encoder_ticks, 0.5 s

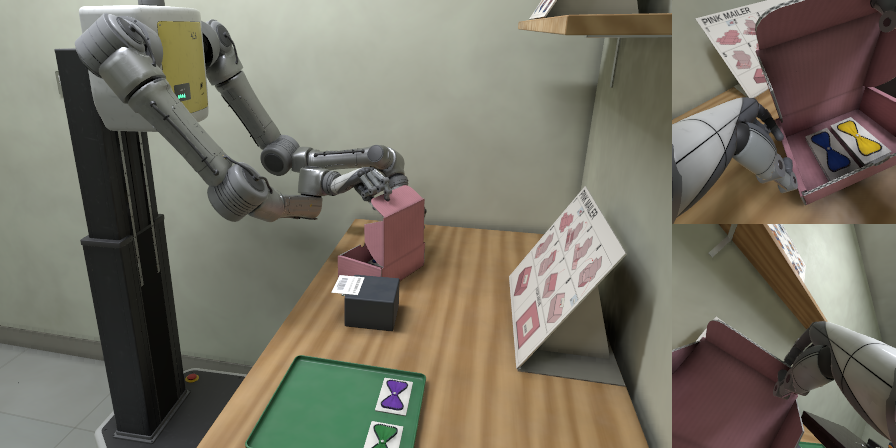R joints 40 5 -81 70 -48 -106 107, 619 16 1017, 75 -38 -55, 48 -25 84, 0, tips 19 45 120, 19 60 122, 7 48 68, -11 47 60. L joints 23 13 -10 80 44 -66 -9, 652 163 868, -16 -32 -93, -89 45 -1, 18, tips 16 -27 119, 18 -74 120, 7 -47 78, -11 -43 70. Torso joints 901. Base. Camera 764 -1250 1430, -20 92 -35, 98 21 -1
2502,2099,1122,2848,1500,839,3266,0,19,45,120,19,60,122,7,48,68,-11,47,60,2306,2198,1931,2961,2547,1293,1947,18,16,-27,119,18,-74,120,7,-47,78,-11,-43,70,901,0,0,2048

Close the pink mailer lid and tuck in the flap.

2502,2062,1070,2645,1421,853,3391,0,19,47,119,20,57,121,7,48,68,-11,46,60,2304,2194,1927,2937,2549,1307,1935,23,15,-23,122,17,-78,123,7,-47,78,-11,-43,70,900,0,0,2048
